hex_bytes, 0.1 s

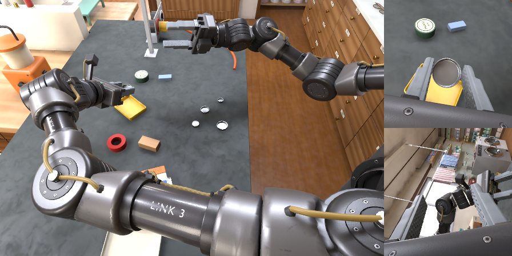R -74 364 632, -95 -17 -25, -25 92 31, 62. L -225 511 589, 36 55 75, 89 4 -46, 39. Camera 616, -2 77 64, 100 3 0

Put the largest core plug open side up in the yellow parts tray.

8008008008008008007087B77E68538157317D2FF3
